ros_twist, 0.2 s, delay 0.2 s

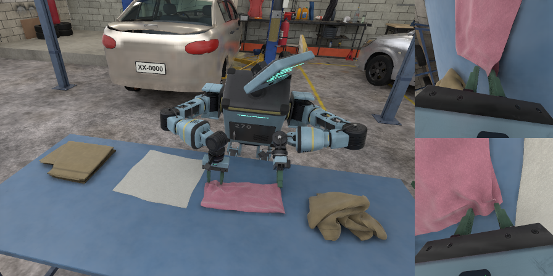R 552 -132 845, -1 1 -100, 0 -100 -1, 46. L 518 152 846, 70 9 -71, -72 3 -70, 22. Base. Camera 1420 2 1588, -84 -17 -51, -21 98 2

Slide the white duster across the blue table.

right_twist: {linear: {x: -0.001, y: -0.001, z: 0.015}, angular: {x: 0.00, y: -0.01, z: 0.04}}
right_gripper: {position: 0.049}
left_twist: {linear: {x: -0.038, y: -0.002, z: 0.034}, angular: {x: 0.01, y: 0.14, z: 0.00}}
left_gripper: {position: 0.027}
cmd_vel: {linear: {x: 0.000, y: 0.000}, angular: {z: 0.00}}
